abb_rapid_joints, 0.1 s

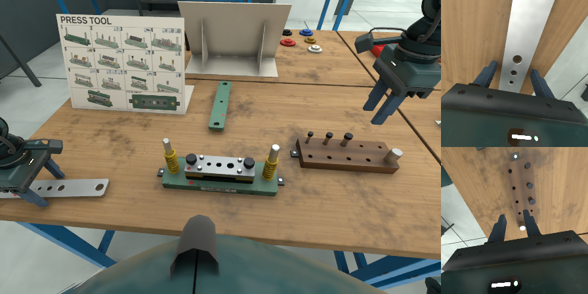R joints 93 70 -79 102 -86 103 -46, 431 -368 1042, 0 0 -100, 98 -18 0, 36. L joints 101 72 -122 102 -91 68 -64, 417 399 865, 0 0 -100, -100 6 0, 72. Torso joints 395. Base. Head -5 48. Camera 108 -7 1321, 67 -6 -74, -9 -100 0
T_ROB_R: MoveAbsJ [92.6,69.6,-78.6,102.4,-85.9,103.2,-46.3], vmax, fine, tool0;
T_ROB_R: g_MoveTo 36.3;
T_ROB_L: MoveAbsJ [101.3,71.8,-121.8,101.8,-90.8,68.5,-64.3], vmax, fine, tool0;
T_ROB_L: g_MoveTo 71.9;
Set_torso [394.9];
Set_base [0.0,0.0,0.0];
Set_head [-5.0,47.9];

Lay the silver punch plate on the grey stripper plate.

T_ROB_L: MoveAbsJ [101.3,71.8,-121.8,101.8,-90.8,68.4,-64.3], vmax, fine, tool0;
T_ROB_L: g_MoveTo 32.0;
Set_base [0.1,0.0,0.0];
